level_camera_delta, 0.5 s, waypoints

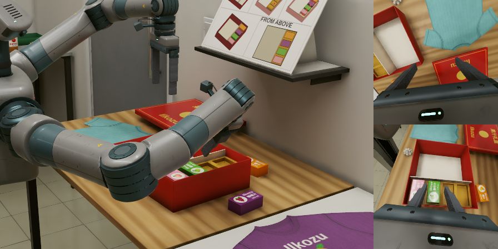R 33 588 1433, -35 78 53, 84 0 55, 57. L -65 501 1797, 0 100 0, -43 0 90, 128. Base. Camera 714, 1 33 94, 100 -2 0

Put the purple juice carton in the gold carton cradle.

R533489482487539495504 L500500500500500500500
